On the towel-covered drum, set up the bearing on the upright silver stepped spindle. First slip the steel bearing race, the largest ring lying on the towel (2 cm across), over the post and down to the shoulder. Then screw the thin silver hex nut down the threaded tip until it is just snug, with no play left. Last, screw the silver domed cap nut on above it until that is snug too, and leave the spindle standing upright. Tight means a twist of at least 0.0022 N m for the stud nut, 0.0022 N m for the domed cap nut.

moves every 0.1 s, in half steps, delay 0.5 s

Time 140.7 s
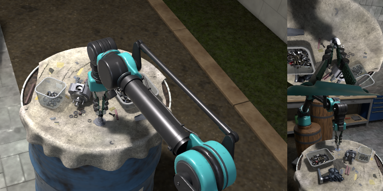C543 R487735474500600500402500482010

R501498497500602500500
R501498497500600500500
R501498497501600502500
R501498497501602502500
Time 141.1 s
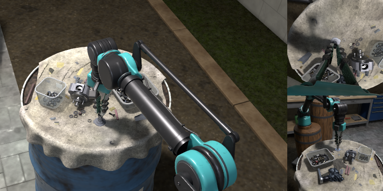C543 R487735475500600500416500554010

R502498499500602500500
R502498499500602500500
R501498497500578500500
R501498497500538500500
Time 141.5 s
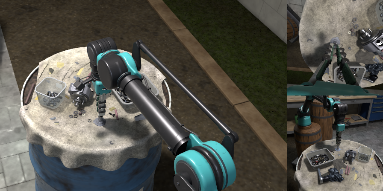C543 R487735474500600500477500597010

hold
hold
R501496497500498500520
hold
